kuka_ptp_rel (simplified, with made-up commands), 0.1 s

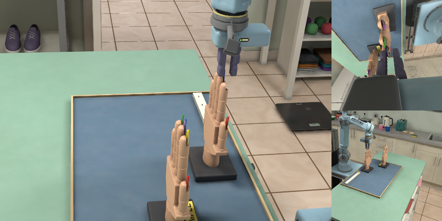R joints -20 -1 -35 98 -31 100 43, 407 -91 251, 0 1 -100, -100 -2 0, 13. Torso joints 406. Camera 676 782 688, -15 -85 -51, -99 15 5

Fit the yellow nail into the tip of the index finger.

; hold
